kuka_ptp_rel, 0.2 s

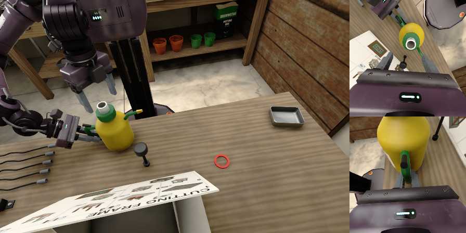R joints 33 54 -47 95 -61 17 -154, 457 -128 824, 2 79 -61, 100 -3 0, 16. L joints 127 3 -116 91 -63 32 -134, 477 -38 1019, 7 -3 -100, -74 67 -7, 80. Torso joints 698. Base. Camera 891 125 1375, -64 7 -76, 18 98 -6

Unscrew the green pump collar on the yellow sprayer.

R: GRIP(0.0)
L: PTP_REL {A1 0.89, A2 -2.85, A3 -1.33, A4 -1.11, A5 1.34, A6 4.16, A7 -11.28}
